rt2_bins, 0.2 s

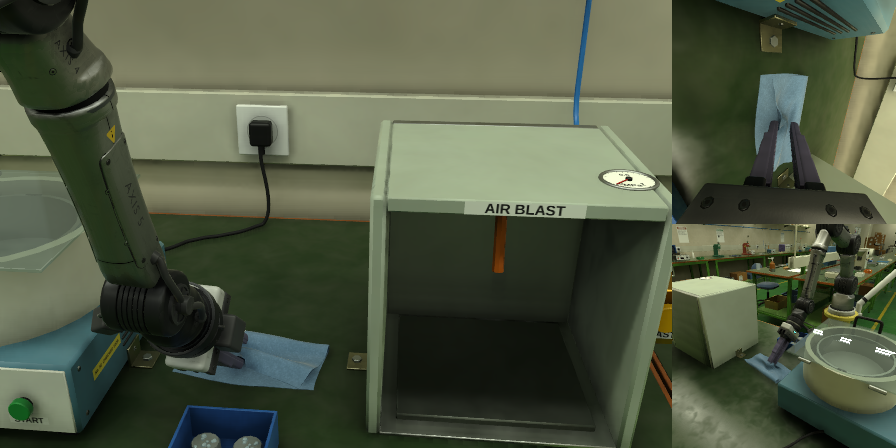R 312 -404 26, 44 -57 -69, 43 -55 72, 17. Camera -261 -85 478, 70 -58 -41, -63 -77 0

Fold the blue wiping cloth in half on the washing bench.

0 125 133 134 128 128 128 172
